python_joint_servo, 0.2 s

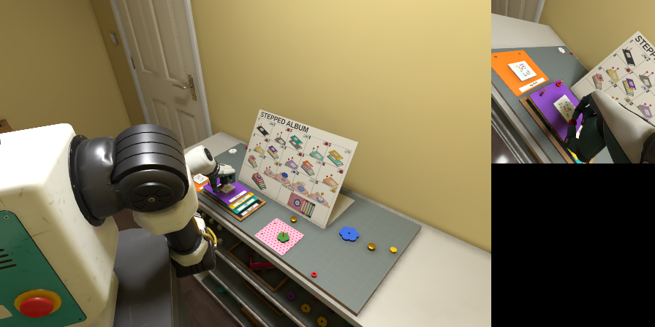R joints 15 3 87 -23 -75 43, 505 -317 882, -1 -1 -100, 74 -68 0, 4, tips 18 33 106, 19 60 108, 7 45 65, -10 42 58, -22 41 53. Torso joints 440. Base. Camera -358 -252 1558, 82 -15 -56, -24 -97 -8
arm.servo_j([0.254, 0.044, 1.526, -0.401, -1.305, 0.750])
arm.gripper.move(0.004)
arm.move_thumb(0.018, 0.033, 0.106)
arm.move_index(0.019, 0.060, 0.108)
arm.move_middle(0.007, 0.045, 0.065)
arm.move_ring(-0.010, 0.042, 0.058)
arm.move_little(-0.022, 0.041, 0.053)
torso.move(0.440)
base.move(0.000, 0.000, 0.000)

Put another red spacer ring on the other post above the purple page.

arm.servo_j([0.373, 0.014, 1.381, -0.360, -1.217, 0.632])
arm.gripper.move(0.000)
arm.move_thumb(0.018, 0.036, 0.105)
arm.move_index(0.019, 0.057, 0.106)
arm.move_middle(0.007, 0.044, 0.065)
arm.move_ring(-0.010, 0.041, 0.059)
arm.move_little(-0.021, 0.041, 0.053)
